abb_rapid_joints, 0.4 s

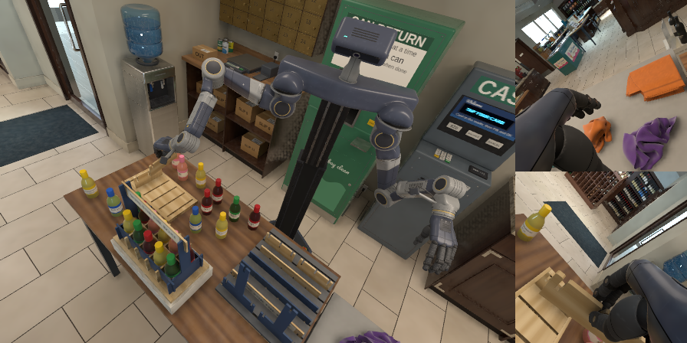R joints 78 98 -126 86 54 -82 115, 329 -634 249, -20 -21 -96, -12 -96 24, 1, tips 15 38 124, 24 54 125, 6 53 125, -10 43 56, -22 42 51. L joints 80 32 -37 117 46 -91 -14, 424 409 348, 24 1 -97, -97 -4 -24, 96, tips 15 12 123, 21 -106 124, 4 -106 125, -13 -107 122, -28 -104 102. Torso joints 786. Base. Camera 1028 -67 1013, -72 -14 -67, -33 93 15
T_ROB_R: MoveAbsJ [78.1,97.9,-125.7,85.8,54.0,-81.7,115.5], vmax, fine, tool0;
T_ROB_R: g_MoveTo 0.6;
T_ROB_R: Set_thumb [15.4,37.8,124.1];
T_ROB_R: Set_index [23.8,54.2,125.1];
T_ROB_R: Set_middle [5.6,52.6,124.8];
T_ROB_R: Set_ring [-10.2,42.5,55.9];
T_ROB_R: Set_little [-21.7,41.5,50.7];
T_ROB_L: MoveAbsJ [80.1,31.6,-36.9,117.5,46.3,-90.9,-14.0], vmax, fine, tool0;
T_ROB_L: g_MoveTo 96.0;
T_ROB_L: Set_thumb [15.0,12.0,123.1];
T_ROB_L: Set_index [21.1,-105.7,124.2];
T_ROB_L: Set_middle [4.0,-106.2,125.3];
T_ROB_L: Set_ring [-12.5,-106.9,121.5];
T_ROB_L: Set_little [-28.1,-104.4,102.2];
Set_torso [786.2];
Set_base [0.0,0.0,0.0];

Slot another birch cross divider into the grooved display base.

T_ROB_R: MoveAbsJ [77.8,85.9,-125.7,67.0,47.7,-78.0,111.8], vmax, fine, tool0;
T_ROB_R: g_MoveTo 0.0;
T_ROB_R: Set_thumb [16.1,50.4,119.2];
T_ROB_R: Set_index [22.7,49.1,122.7];
T_ROB_R: Set_middle [5.2,44.0,120.1];
T_ROB_R: Set_ring [-10.5,42.8,55.8];
T_ROB_R: Set_little [-21.3,41.5,50.6];
T_ROB_L: MoveAbsJ [80.1,31.5,-37.0,117.4,46.2,-90.8,-14.2], vmax, fine, tool0;
